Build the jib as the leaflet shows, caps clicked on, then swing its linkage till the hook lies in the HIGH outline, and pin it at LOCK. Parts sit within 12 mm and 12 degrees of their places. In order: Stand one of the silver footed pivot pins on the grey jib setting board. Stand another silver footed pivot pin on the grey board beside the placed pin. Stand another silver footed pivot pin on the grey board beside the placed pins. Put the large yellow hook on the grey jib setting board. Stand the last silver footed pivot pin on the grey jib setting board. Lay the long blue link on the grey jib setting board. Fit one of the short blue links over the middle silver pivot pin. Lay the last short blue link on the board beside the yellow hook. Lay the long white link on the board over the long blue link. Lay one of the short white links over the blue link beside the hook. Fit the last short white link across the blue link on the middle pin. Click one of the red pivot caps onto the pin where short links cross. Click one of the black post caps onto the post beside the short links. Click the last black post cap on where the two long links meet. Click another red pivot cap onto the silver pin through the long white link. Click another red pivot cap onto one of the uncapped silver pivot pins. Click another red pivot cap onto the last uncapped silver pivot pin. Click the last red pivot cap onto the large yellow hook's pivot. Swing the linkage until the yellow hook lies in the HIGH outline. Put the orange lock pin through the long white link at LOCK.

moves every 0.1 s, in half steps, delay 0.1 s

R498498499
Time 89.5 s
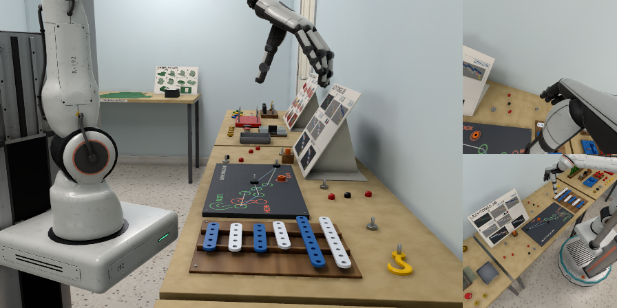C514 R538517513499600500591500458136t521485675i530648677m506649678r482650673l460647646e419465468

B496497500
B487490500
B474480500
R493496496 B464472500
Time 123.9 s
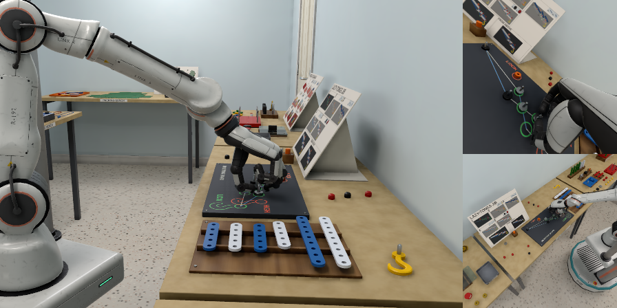C514 R521592512505600500599495512008t524546654i525588656m509561605r486557594l470557583e396490466

R508480488
R516468475500498500500
R530476455500492500500
R540492437500484500500
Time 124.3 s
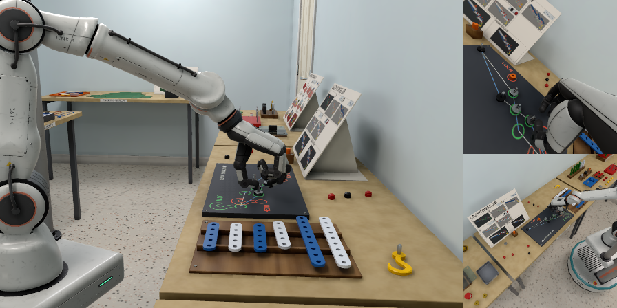C514 R523588509505600500599495514008t524546654i525588656m509561605r486557594l469556584e396490465

R552498423500482500500
R557498417500482500500
R558498416500482500500
R559498411501482498500
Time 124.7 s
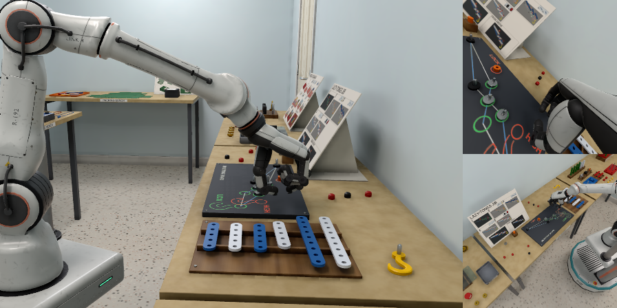C514 R535587492504600501596496527008t524546654i525588656m509561605r486557594l469556584e402491465

R562498408500482497500
R562498408500482497500
R559498411498482499500
R562498408498482499500
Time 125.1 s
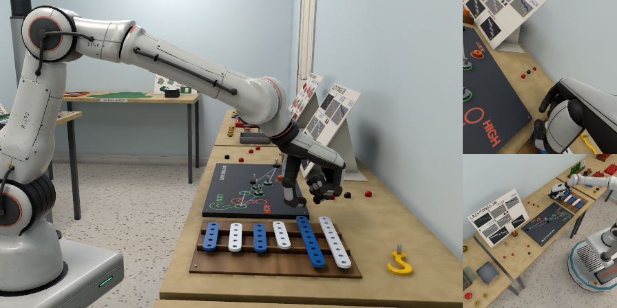C514 R548587473504600502592495540008t524546654i525588656m509561605r486557594l469556584e416494461

R562498408500482500500
R562498408501482498500
R561498410500482497500
R561498410500482497500
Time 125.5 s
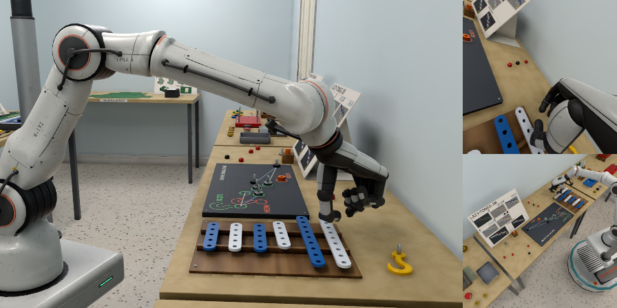C514 R562587453504600503585495553008t524546654i525588656m509561605r486557594l469556584e433502454

R557498414500484500500
R552498423500486500500
R547498432500486497500
R538498446500490497500
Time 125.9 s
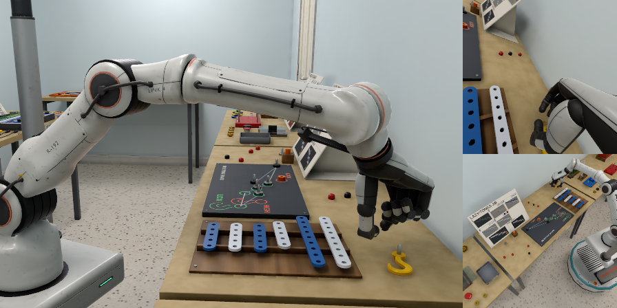C514 R574587436503600503577495563008t524546654i525588656m509561605r486557594l469556584e450518443

R526500460498494499500
R511498481500496500500
R502498494
hold
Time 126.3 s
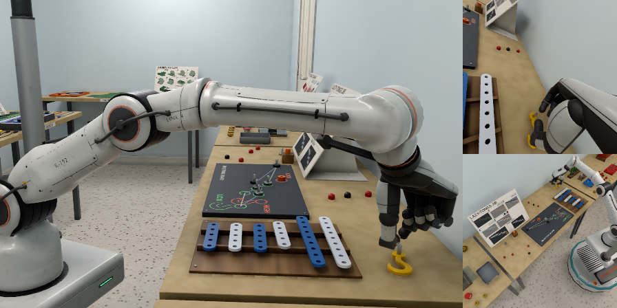C514 R579587428504600504574495567008t524546654i525588656m509561605r486557594l469556584e459531437

hold
hold
R503498500500506500500
R508498496500512500500
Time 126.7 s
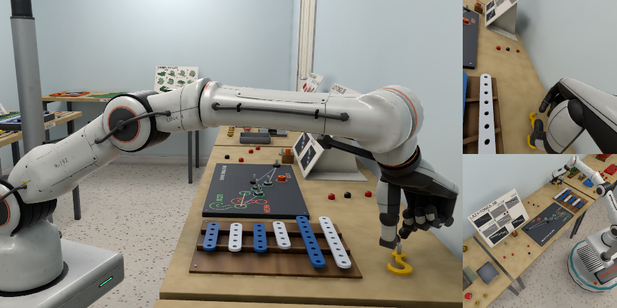C514 R579587429504600504574495567008t524546654i525588656m509561605r486557594l469556584e459531437

R508498496498512499500
R507498498498510499500
R503496500
hold
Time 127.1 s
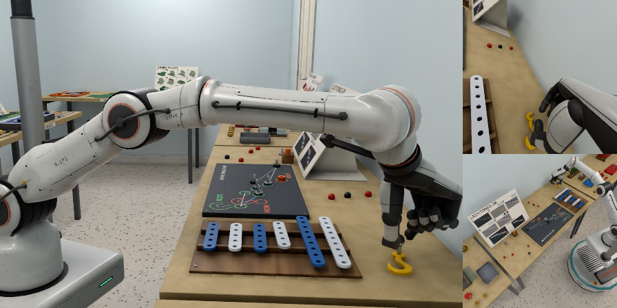C514 R581587428504600503579495561008t524546654i525588656m509561605r486557594l469556584e459530438

R498498499
hold
R499500502
R498510512
R499520520
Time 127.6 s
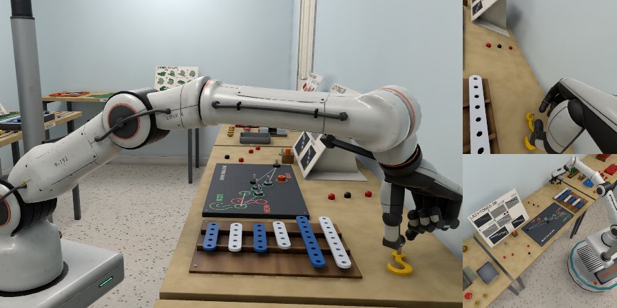C514 R582588428504600503580495560008t524546654i525588656m509561605r486557594l469556584e459530438

R499522517
R498520509
R497520503
R499518502
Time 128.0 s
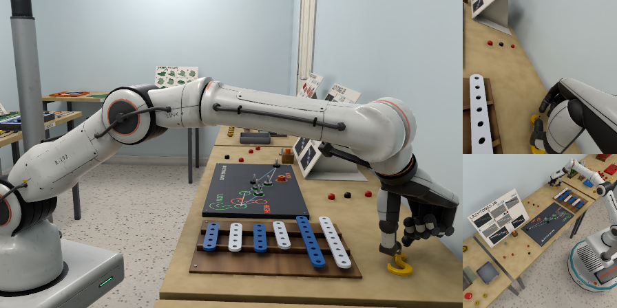C514 R582592431504600503579495561008t524546654i525588656m509561605r486557594l469556584e458529439

R497510500
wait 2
Rt500502500i500497500
Rt500504500i500495500
hold
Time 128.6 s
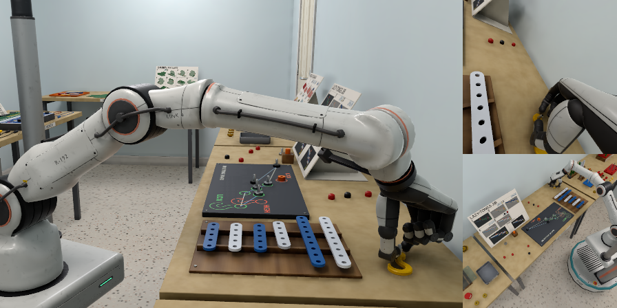C514 R582595432504600503579495560007t524546654i525588656m509561605r486557594l469556584e458528439

Rt500503501i500495500
Rt500503501i500495500
Ri500495500
Rt500503500i500500499
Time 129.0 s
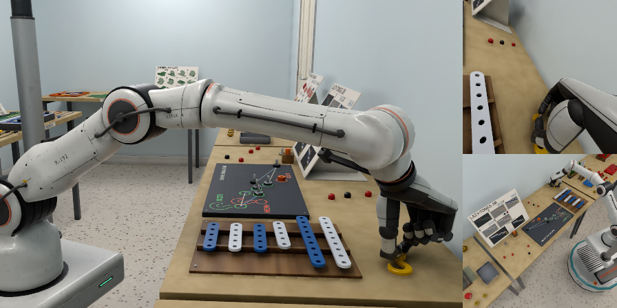C514 R582595432504600503579495560001t524550655i525583657m509561605r486557594l469556584e458528439

Rt501500499i501497498
Rt501502498i501496497m500500496r500501496l501500497
Rr500500496l501501496
Rm500500495r500500496
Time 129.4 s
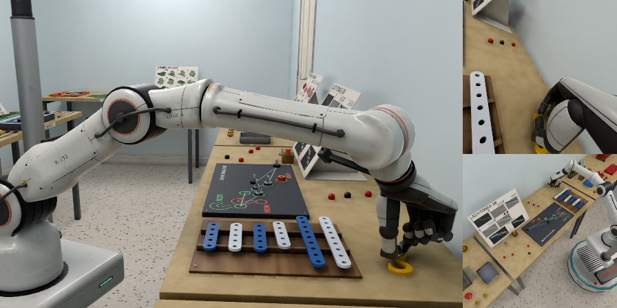C514 R582595432504600503579495560000t525551654i526580656m509561605r486557593l469556584e458528439

Ri500498500m500500495r500500496l501501496
Rt500501500r500500496l500501497
R497494500m500500496r500501496l500501497
R496476502t500502500m500501497r499501497l500501498
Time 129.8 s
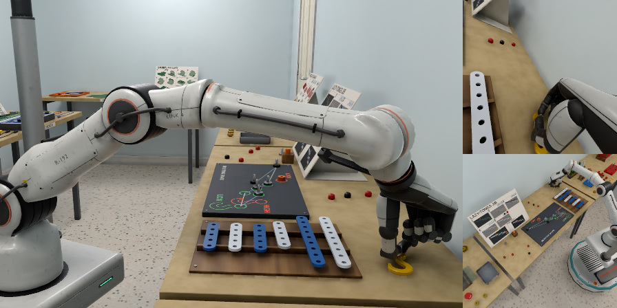C514 R582595432504600503579495560000t525552654i526578656m509562598r486557587l470557578e458528439

R490456505i500498500m500501497
R472444518501502498500t500503499r499502498
R453448531500506500500
R456464531500516500500t500503499i500498499
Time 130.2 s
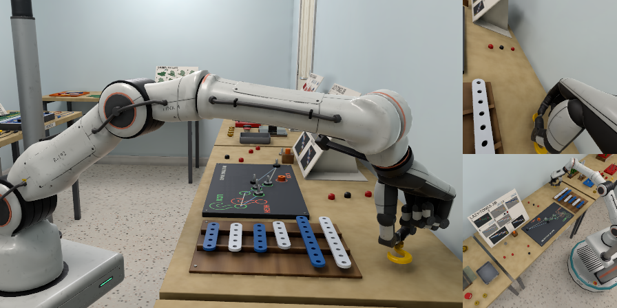C514 R580588433504600503580495560000t525552654i526578656m509563594r486558585l469558576e455524441

R465486526500528500500
R456500531502532501500
R437498544500532500500
R425496552499532502500
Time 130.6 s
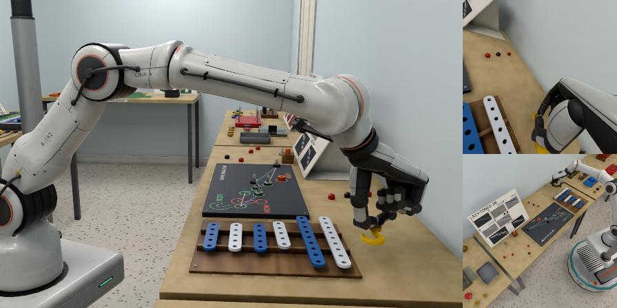C514 R571584440505600503589494545000t524552654i526578656m509563594r486559584l469558576e441509448

R421496556499534502500
R423498553499532502500
R422498555499532502500
R423498553499532502500
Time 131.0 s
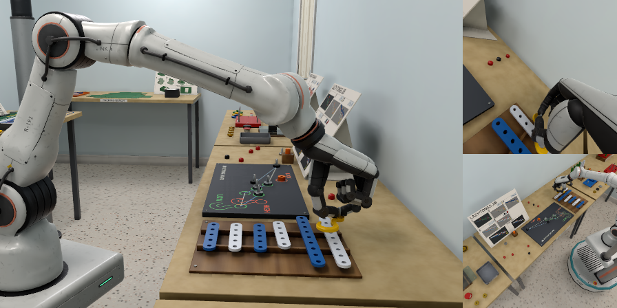C514 R555584451505600502598494521000t524552654i526578656m509562594r486559584l469558576e421496457

R432496550499530502500
R436498545499528502500
R436498545499528502500
R434498547499528502500
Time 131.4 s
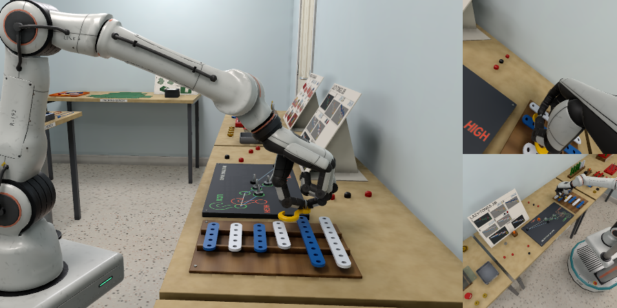C514 R540584462506600500600494497000t524552654i526578656m509562594r486559584l469558576e403491462

R433498548499528504500
R432500550499530504500
R429498550499532502500
R425498554499534502500
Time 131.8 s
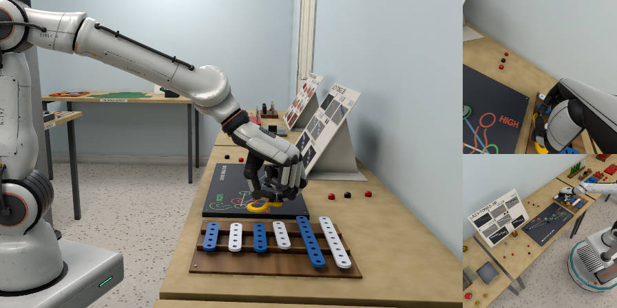C514 R525584473506600499597494475000t524552654i526578656m509562594r486559584l469558576e390490463

R428498551500534503500
R432500550499532504500
R444500539499524504500
R459498530499518504500
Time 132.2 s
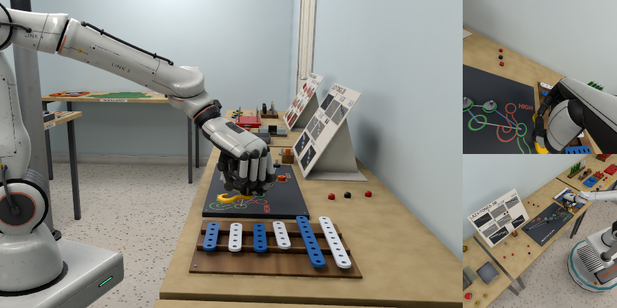C514 R509584484507600497587493452000t524552654i526578656m509562594r486559584l469558576e383490460

R477498515500510506500
R493500505502504504500
hold
R501498498500500503500
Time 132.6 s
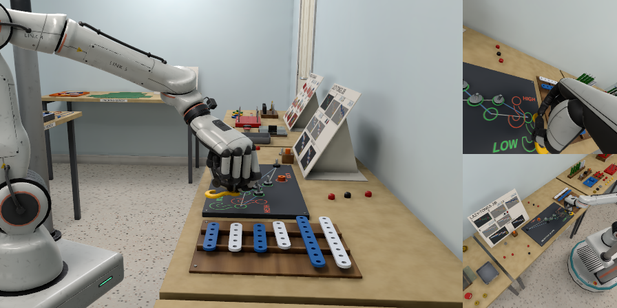C514 R504584489505600497583494444000t524552654i526578656m509562594r486559584l469558576e382490459

hold
hold
R506510502
R516524506
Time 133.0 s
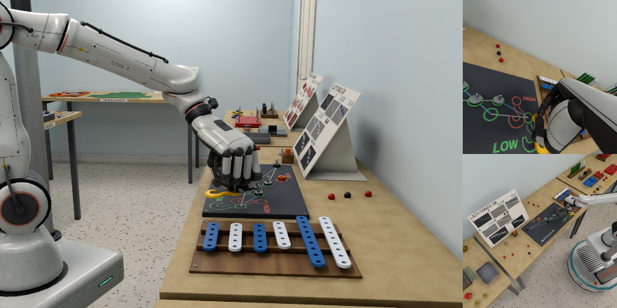C514 R504584489504600497583495444000t524552654i526578656m509562594r486559584l469558576e383490459

R516528506
R509524502
R503518500
R501518498t501502499
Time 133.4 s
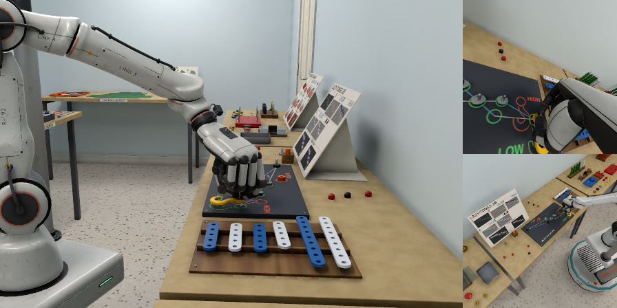C514 R507589490504600497583495444000t524552654i526578656m509562594r486559584l469558576e388490462

R498512499t500501500i500499500
R498504499t500499500i500501500
R498500499
Rt500498500i500502500
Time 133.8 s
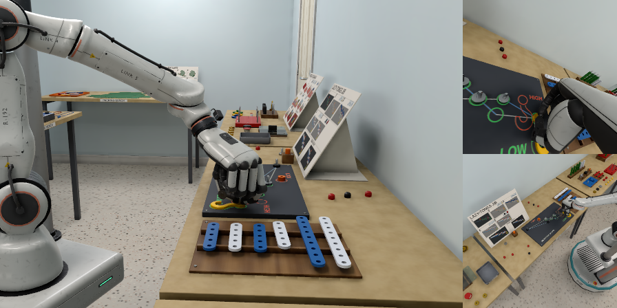C514 R507592490504600497583495444000t524552654i526579656m509562594r486559584l469558576e389490462

Rt500497500i500503500
Rt500495500i499506500m500500501r500500501
Rt500492501i498509500m500500503r500499503l500499502
Rt500493501i498509501m500501505r500501505l500500504
Rt500494501i499504501m500501505r500501505l500500504
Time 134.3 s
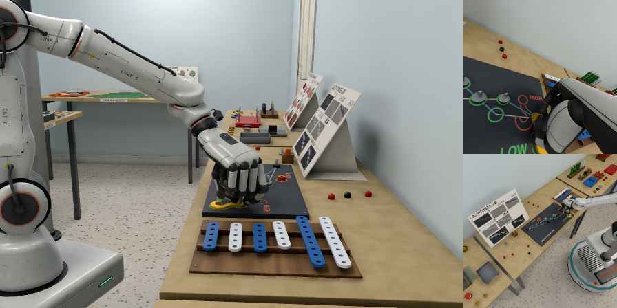C514 R507592490504600497583495444005t524547654i525585656m509562595r486559585l469558577e389490462

Rt500495501i500499500m500501505r500501504l500500502
Rr500500503l500500502
Rm500500503r500499502l500500502
Rt500499501m500500502r500499502l501500502
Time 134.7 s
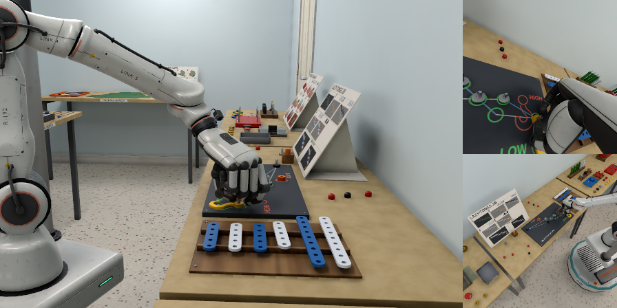C514 R507592490504600497583495444012t524542654i525588657m509563602r486560591l469558581e389490462

Rt501500501m500500502l501499501
Rm500499502r500499501l501499501
R498498499t501501501r500499501
R498496499m499499502r500499501l501499501
R496496502t500501501r500499501
R495498503l500499501
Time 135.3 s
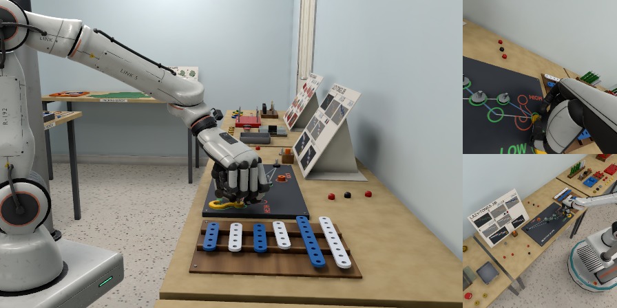C514 R507592490504600497583495444011t525543655i525588656m509562605r486558593l470556584e388490462

R496498502t500502500
Rt500502499l500500501
R498498499
Rt499504499i500496500
Rt499505500i500495500
hold
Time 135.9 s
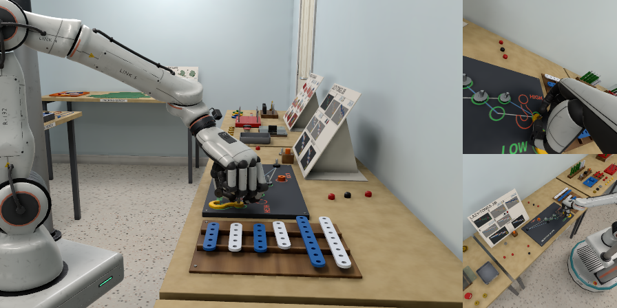C514 R506591491504600497583495444008t525546654i525587657m508562605r486557594l469556585e388490462

Rt500503500i501495500
Rt501503500i501495500
Rt500503500i500495500
Rt500503500i501494500
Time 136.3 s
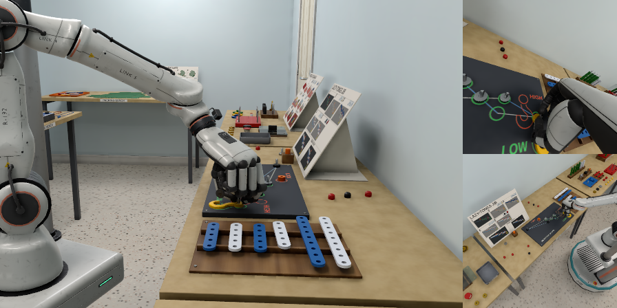C514 R506591491504600497583495444000t524550655i526582657m508561605r486557594l469556585e388490462

Rt500504500i501494500
Rt500499500i500499499
Rt501502498i500498497m500500498r500500498l501500498
Rm501500495r500500496l501500496
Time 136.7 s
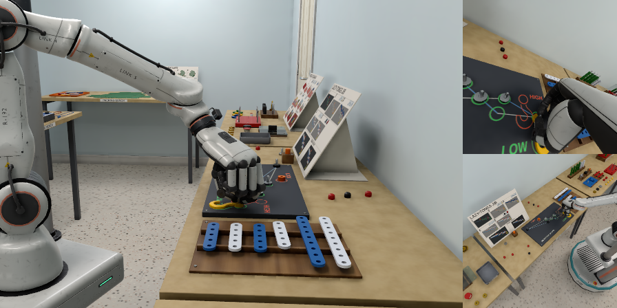C514 R506591491504600497583495444000t524552655i527578658m508562605r486557594l469556585e388490462

Rt500504498i500497498r500500496
Rt500503499i500497499m500500495r500500496l501501496
Rm500500495r500500496l501501496
Rr500501496
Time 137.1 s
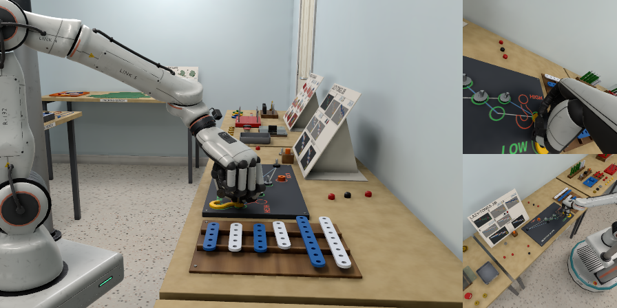C514 R506591491504600497583495444000t524553654i526578656m509562600r486557589l470556581e388490462

R500500497m500501496r500501497l500501497
R504500495
R507498495t500502500i500498500m500500499l500500499
Rt500501500i500499500m500499501r500500501l500499501
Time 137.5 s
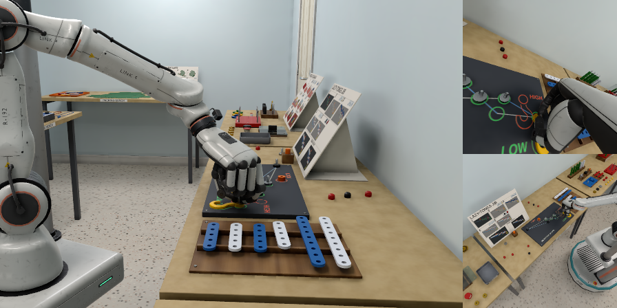C514 R506592491504600497583495444000t524553654i526578656m509562595r486558585l470557577e388490462

Rt500499500i500501500m500499502
Rt500498499i500502499l501500501
Rt500497499i500502499
Rt500497500i499503500
